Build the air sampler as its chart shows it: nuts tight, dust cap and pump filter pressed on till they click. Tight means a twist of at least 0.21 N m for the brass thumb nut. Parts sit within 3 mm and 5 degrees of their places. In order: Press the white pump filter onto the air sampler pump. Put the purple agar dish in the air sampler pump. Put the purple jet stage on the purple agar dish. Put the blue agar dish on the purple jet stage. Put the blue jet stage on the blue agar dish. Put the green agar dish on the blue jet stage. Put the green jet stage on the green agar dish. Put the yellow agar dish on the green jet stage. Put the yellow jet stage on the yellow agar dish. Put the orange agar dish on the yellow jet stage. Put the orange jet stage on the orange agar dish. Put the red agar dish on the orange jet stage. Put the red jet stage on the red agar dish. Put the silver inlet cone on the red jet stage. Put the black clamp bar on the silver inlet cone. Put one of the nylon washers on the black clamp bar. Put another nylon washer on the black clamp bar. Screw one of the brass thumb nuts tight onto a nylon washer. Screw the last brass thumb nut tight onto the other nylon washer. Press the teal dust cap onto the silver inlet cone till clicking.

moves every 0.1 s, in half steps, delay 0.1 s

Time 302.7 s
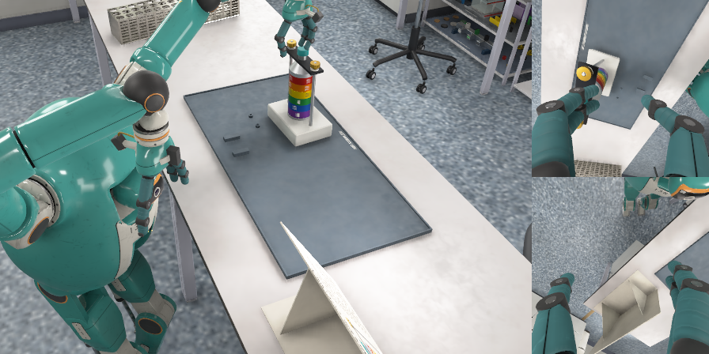C540 R447686453500600499533501594126t500425646i512574647m488574647e382646418 L515690605499600503424501435059t500539646i512462647m488462647e456665635

L470492434496500498500
L480494456
L490498480496498500500
hold
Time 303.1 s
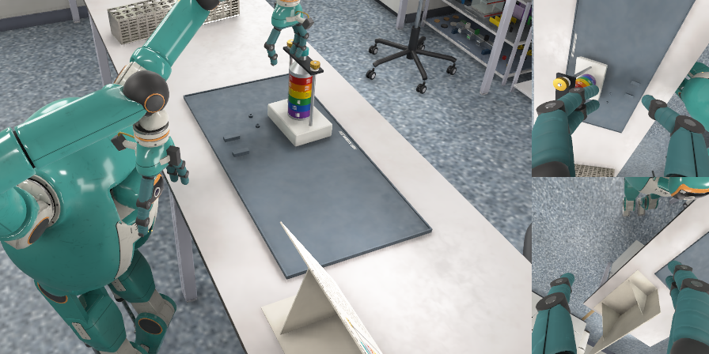C540 R447686453500600499533501594126t500425646i512574647m488574647e382646418 L510689594500600501424500435060t500539645i512462647m488462647e456664634

L500500500
hold
hold
hold
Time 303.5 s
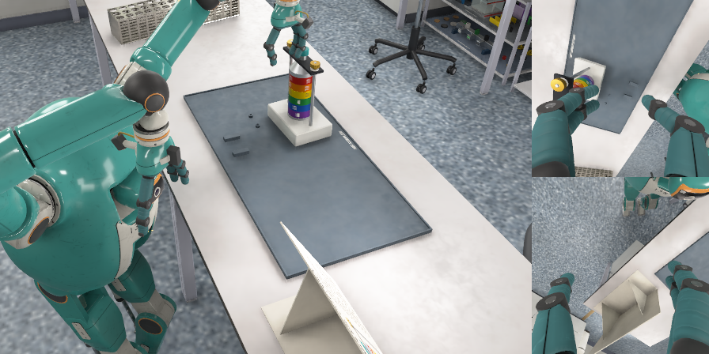C540 R447686453500600499533501594126t500425646i512574647m488574647e382646418 L510689594500600500424500435060t500539645i512462647m488462647e456664634

hold
hold
hold
hold
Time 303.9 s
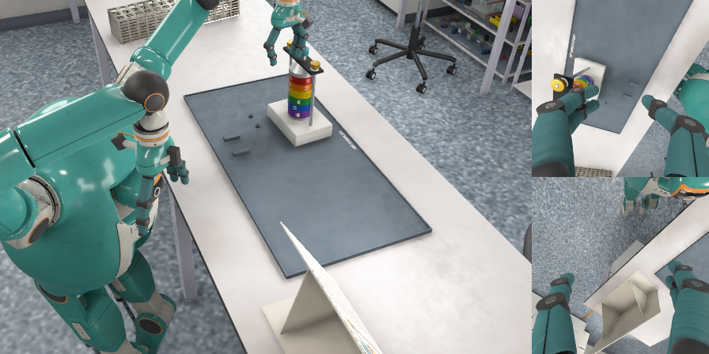C540 R447686453500600499533501594126t500425646i512574647m488574647e382646418 L510689594500600500424500435060t500539645i512462647m488462647e456664634

done
